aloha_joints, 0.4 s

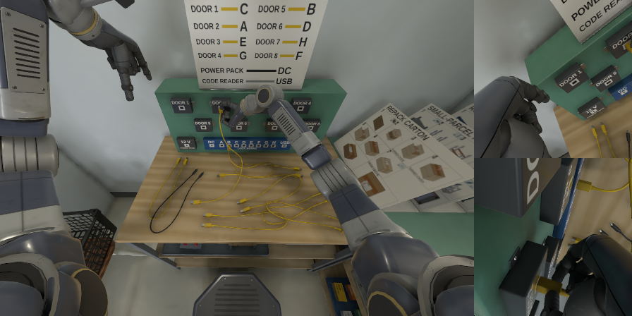R joints 7 70 -46 57 72 -64 150, 692 78 298, 48 88 0, 0 0 -100, 0, tips 18 36 106, 18 60 108, 7 43 67, -10 40 59, -21 39 54. L joints 39 98 -35 81 61 -115 27, 526 255 469, 0 0 -100, -100 0 0, 72, tips 15 12 123, 15 -106 124, 6 -44 74, -10 -41 67, -21 -39 60. Torso joints 607. Base. Head 0 48. Camera 114 2 646, 67 0 -74, 1 -100 0
[0.674, 1.703, -0.603, 1.417, 1.071, -2.013, 0.470, 0.75, 0.015, 0.012, 0.123, 0.015, -0.106, 0.124, 0.006, -0.044, 0.074, -0.010, -0.041, 0.067, -0.021, -0.039, 0.060, 0.127, 1.224, -0.805, 0.992, 1.252, -1.113, 2.623, 0.00, 0.018, 0.036, 0.106, 0.018, 0.060, 0.108, 0.007, 0.043, 0.067, -0.010, 0.040, 0.059, -0.021, 0.039, 0.054, 0.607, 0.000, 0.000, 0.000, 0.006, 0.834]

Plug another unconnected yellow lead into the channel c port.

[0.677, 1.707, -0.597, 1.424, 1.076, -2.020, 0.475, 0.75, 0.015, 0.012, 0.123, 0.016, -0.106, 0.124, 0.006, -0.044, 0.074, -0.010, -0.041, 0.067, -0.021, -0.039, 0.059, 0.167, 1.204, -0.843, 1.095, 1.243, -1.119, 2.691, 0.00, 0.021, 0.056, 0.093, 0.023, 0.039, 0.094, 0.007, 0.043, 0.064, -0.010, 0.041, 0.057, -0.021, 0.040, 0.052, 0.606, 0.000, 0.000, 0.000, 0.006, 0.834]
